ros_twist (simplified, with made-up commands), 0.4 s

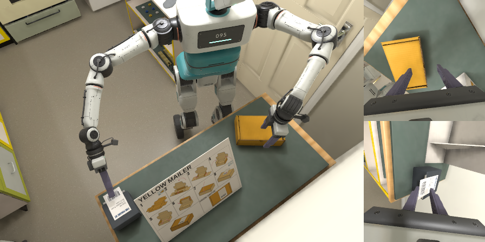R 641 -583 906, 76 12 -64, 60 24 76, 36. L 537 128 925, -2 -10 -99, 97 -23 0, 85. Base. Camera 951 -312 1961, -48 7 -87, 20 98 -3

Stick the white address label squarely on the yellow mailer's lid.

right_twist: {linear: {x: 0.002, y: -0.002, z: 0.000}, angular: {x: 0.00, y: 0.00, z: 0.00}}
right_gripper: {position: 0.014}
left_twist: {linear: {x: 0.000, y: 0.000, z: 0.000}, angular: {x: 0.00, y: 0.00, z: 0.00}}
left_gripper: {position: 0.085}
cmd_vel: {linear: {x: 0.000, y: 0.000}, angular: {z: 0.000}}
